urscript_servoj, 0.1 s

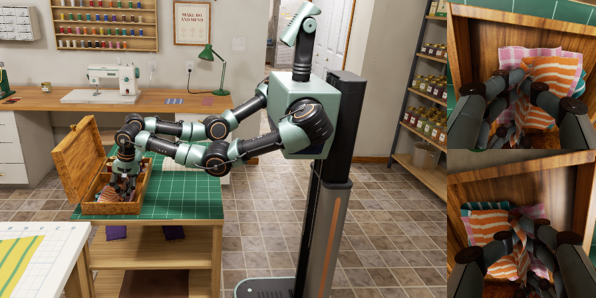R joints 55 -18 47 -8 -93 -162, 684 -43 909, 17 9 -98, -98 10 -16, 0, tips 0 -8 146, 12 5 148, -12 3 147. L joints 54 -18 49 -8 -94 -163, 683 50 912, 17 -8 -98, 98 9 16, 0, tips 0 7 146, 12 -4 147, -12 -4 148. Torso joints 700. Base. Camera 410 1192 1582, -7 -92 -40, -100 7 3
servoj([0.9555, -0.3185, 0.8272, -0.1394, -1.6171, -2.8191]) # right
rq_move(255) # right
set_thumb([0.000, -0.008, 0.146]) # right
set_index([0.012, 0.005, 0.148]) # right
set_middle([-0.012, 0.003, 0.147]) # right
servoj([0.9452, -0.3118, 0.8582, -0.1424, -1.6393, -2.8412]) # left
rq_move(255) # left
set_thumb([0.000, 0.007, 0.146]) # left
set_index([0.012, -0.004, 0.147]) # left
set_middle([-0.012, -0.004, 0.148]) # left
set_torso([0.700])
set_base([0.000, 0.000, 0.0000])

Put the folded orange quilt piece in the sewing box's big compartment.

servoj([0.9596, -0.3175, 0.7994, -0.1394, -1.6143, -2.8141]) # right
set_thumb([0.000, 0.009, 0.139]) # right
set_index([0.012, -0.010, 0.142]) # right
set_middle([-0.012, -0.008, 0.142]) # right
servoj([0.9511, -0.3108, 0.8232, -0.1437, -1.6331, -2.8370]) # left
set_thumb([0.000, -0.009, 0.139]) # left
set_index([0.012, 0.008, 0.142]) # left
set_middle([-0.012, 0.010, 0.141]) # left
